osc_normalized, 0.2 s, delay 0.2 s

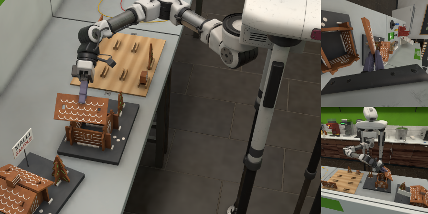R 709 280 200, -11 80 -58, -16 57 81, 6. Base. Camera 194 1469 1383, 15 -71 -69, -97 -23 3

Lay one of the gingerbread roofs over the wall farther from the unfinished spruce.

[-0.016, -0.060, -0.192, 0.031, 0.040, -0.046, 0.89, 0.000, 0.000, 0.000]
